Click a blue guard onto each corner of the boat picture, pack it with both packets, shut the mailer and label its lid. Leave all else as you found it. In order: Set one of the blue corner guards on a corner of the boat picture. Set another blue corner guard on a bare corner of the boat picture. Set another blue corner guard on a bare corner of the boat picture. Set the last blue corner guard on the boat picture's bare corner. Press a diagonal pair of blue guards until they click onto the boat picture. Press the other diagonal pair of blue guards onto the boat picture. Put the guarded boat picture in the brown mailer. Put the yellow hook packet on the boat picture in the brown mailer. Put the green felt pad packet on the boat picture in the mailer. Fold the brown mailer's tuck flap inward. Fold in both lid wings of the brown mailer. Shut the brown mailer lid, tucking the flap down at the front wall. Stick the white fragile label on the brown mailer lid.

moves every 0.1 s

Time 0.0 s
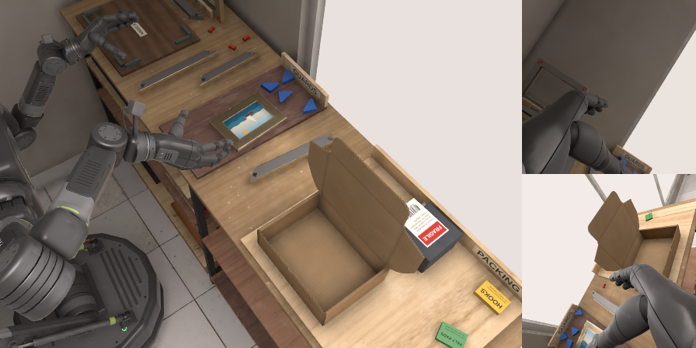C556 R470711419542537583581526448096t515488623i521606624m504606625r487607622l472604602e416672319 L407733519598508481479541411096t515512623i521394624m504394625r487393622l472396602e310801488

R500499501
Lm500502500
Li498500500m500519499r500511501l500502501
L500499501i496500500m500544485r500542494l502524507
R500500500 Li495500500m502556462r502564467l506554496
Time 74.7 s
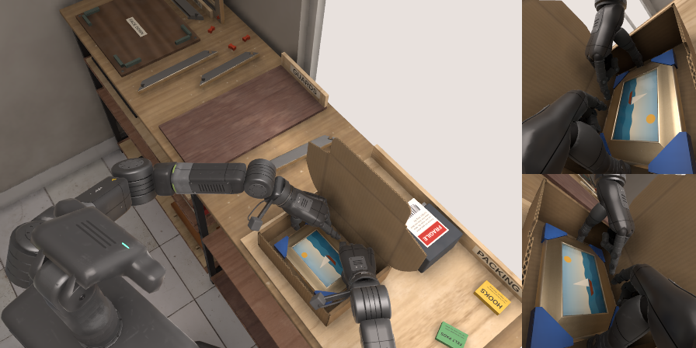C556 R552779369509596525489476596063t516495624i515602624m506544574r490540566l479539559e557745257 L535779393526596501410524536063t515505624i515398625m506457575r490460566l478461559e424749410

hold
hold
hold
Rt499500500
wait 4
Rt501500500
Lt501500500
hold
hold
Rt501500500
hold
Rt502500500
hold
hold
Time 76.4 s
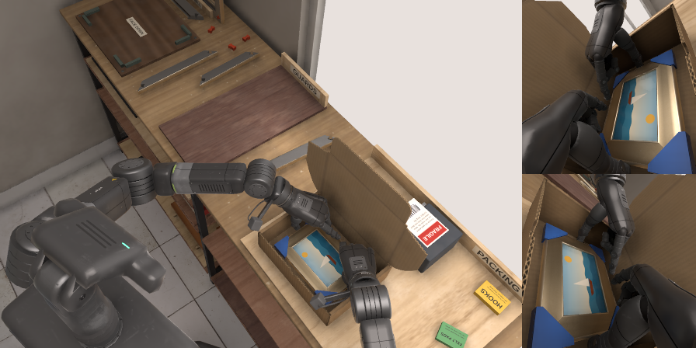C556 R552779369509596525489476596063t515495624i515602624m506544574r490540566l479539559e557745257 L535779393527596501410524536063t515505624i515398625m506457575r490460566l478461559e424749410

hold
hold
Lt502499500
hold
hold
Rt501500500
Lt501500500
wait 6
Lt502500500
Rt502500500
hold
hold
hold
hold
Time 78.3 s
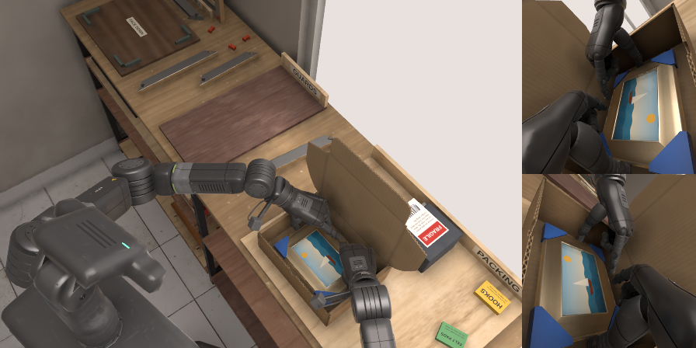C556 R552779369509596525489476597064t517495623i515602624m506544574r490540566l479539559e557745257 L535779393526596501410524536064t516506624i515398625m506457575r490460566l478461559e424749410

hold
Rt502500500 Lt502499500
hold
hold
hold
hold
hold
Lt502500500
hold
hold
hold
hold
hold
hold
hold
hold
hold
hold
hold
hold
hold
Lt501499500
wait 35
Lt501499500
hold
hold
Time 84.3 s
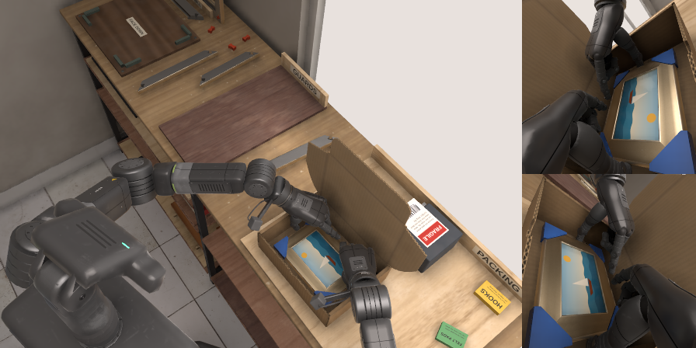C556 R552779369510596525489476597064t517494623i515602624m506544574r490540566l479539559e557745257 L535779393526596501410524537063t517506623i515398625m506457575r490460566l478461559e424749410

hold
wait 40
R498489500 L498490499
R497476500 L498477499
R496459500 L497460498
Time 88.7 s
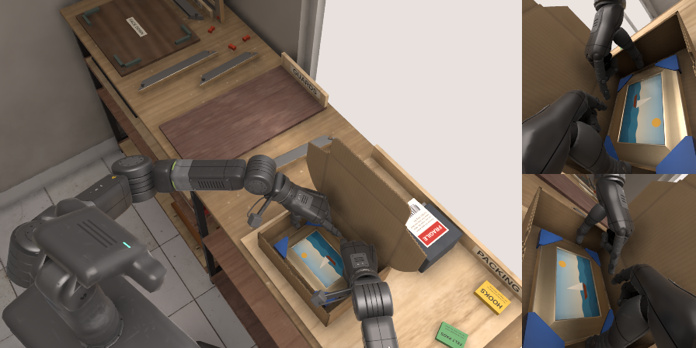C556 R552774369509596525489476596064t518494623i515602624m506544574r490540566l479539559e558744257 L535774393527596501410524536063t518505623i515398625m506457575r490460566l478461559e424748411

R496451497t498502502i500496501 L494451498t498494503i500503501
R499453492501499498500t497501501 L489451501501499500500t498490502i500508501e498476513
R505464485503497496500 L481459506502497500500t498492501i500512501
R514482476505495493500 L468475514504495500500t499495499i500510500
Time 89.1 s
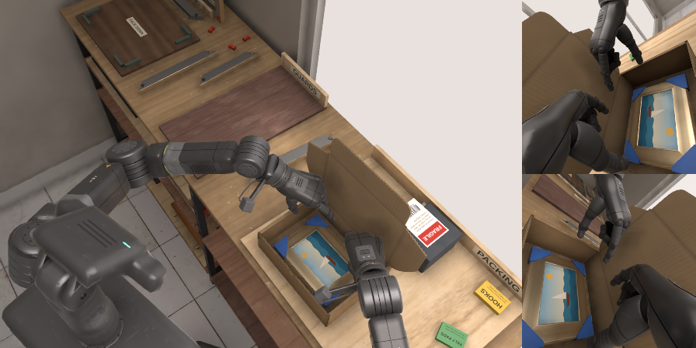C556 R553757365512595528485474595061t516496625i515599625m506544574r490540566l479539559e560737255 L529756394527596504409524534049t516496625i515408626m506457575r490460566l478461559e423739416

R522497467507493490500 L457486521505493499500t499500500i500502500m500500499
R525505463507492489500 L452493525506492499500t500479499i501520500m500500497r500500498l501500498
R525506463507492489500 L452494526506492499500t500498499i500502499m500500499r501500500l501500500
R524506466507493489500 L455495524506493500500t500501499i500499499m500500501r500500501
